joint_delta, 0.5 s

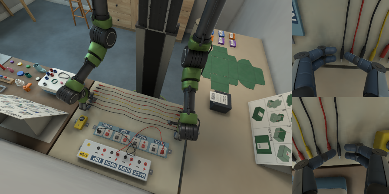R joints 14 1 71 -8 -111 -13, 353 -301 14, -1 1 -100, 100 -3 -1, 18, tips 0 -18 130, 12 17 130, -12 17 131. L joints 10 1 71 -8 -111 -12, 360 286 14, 0 0 -100, -100 2 0, 17, tips 0 17 130, 12 -17 131, -12 -16 130. Torso joints 813. Base. Camera 664 124 810, -52 -10 -85, -28 96 6

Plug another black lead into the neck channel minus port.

R500514446500540503499t500500500i500500500m500500500 L501514447502539505499t500500500i500500500m500500500 B500500500
